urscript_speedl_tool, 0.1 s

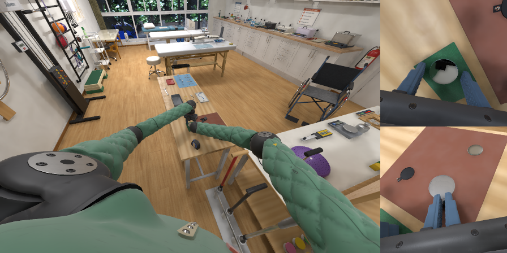R 129 817 777, 43 65 62, 82 0 -57, 7. L 5 819 820, 0 100 0, 89 0 -46, 64. Camera 834, 0 72 69, 100 0 0

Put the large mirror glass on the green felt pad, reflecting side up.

speedl(in_tool([0.000, 0.000, 0.000, -0.02, -0.01, -0.04]), a=5) # right
rq_move(208) # right
speedl(in_tool([0.001, 0.000, -0.020, 0.00, 0.00, 0.00]), a=5) # left
rq_move(106) # left
